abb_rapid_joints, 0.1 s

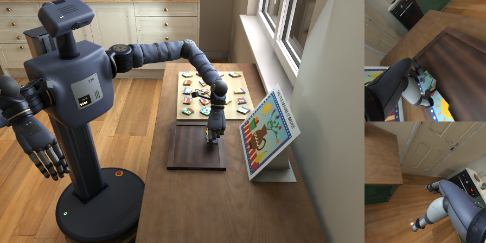R joints 110 78 -70 125 -91 95 -134, 420 -321 313, 0 0 -100, 100 0 0, 96, tips 15 -12 123, 21 106 124, 4 106 125, -13 107 122, -28 104 102. L joints 82 68 -94 96 110 -49 -40, 529 300 38, -1 0 -100, -53 85 0, 31, tips 16 -16 108, 16 -78 108, 6 -45 63, -10 -42 56, -22 -42 51. Torso joints 592. Base. Camera 1071 -532 891, -51 60 -61, 77 64 -1
T_ROB_R: MoveAbsJ [110.0,78.0,-69.5,124.7,-90.7,95.2,-133.9], vmax, fine, tool0;
T_ROB_R: g_MoveTo 96.0;
T_ROB_R: Set_thumb [15.0,-12.0,123.1];
T_ROB_R: Set_index [21.1,105.6,124.2];
T_ROB_R: Set_middle [4.0,106.3,125.3];
T_ROB_R: Set_ring [-12.5,106.7,121.6];
T_ROB_R: Set_little [-28.1,104.4,102.2];
T_ROB_L: MoveAbsJ [82.4,68.1,-93.9,95.9,109.6,-49.2,-40.4], vmax, fine, tool0;
T_ROB_L: g_MoveTo 31.1;
T_ROB_L: Set_thumb [15.9,-15.6,107.8];
T_ROB_L: Set_index [15.8,-78.3,108.2];
T_ROB_L: Set_middle [6.3,-45.1,63.0];
T_ROB_L: Set_ring [-10.1,-42.4,55.9];
T_ROB_L: Set_little [-22.1,-41.5,50.7];
Set_torso [591.6];
Set_base [0.0,0.0,0.0];

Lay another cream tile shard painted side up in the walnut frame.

T_ROB_L: MoveAbsJ [81.7,67.9,-93.9,95.5,110.1,-48.9,-40.9], vmax, fine, tool0;
T_ROB_L: g_MoveTo 15.8;
T_ROB_L: Set_thumb [16.0,-22.0,106.6];
T_ROB_L: Set_index [16.7,-71.0,106.2];
T_ROB_L: Set_middle [6.3,-44.4,62.6];
T_ROB_L: Set_ring [-10.6,-41.9,56.5];
T_ROB_L: Set_little [-21.7,-41.5,50.6];
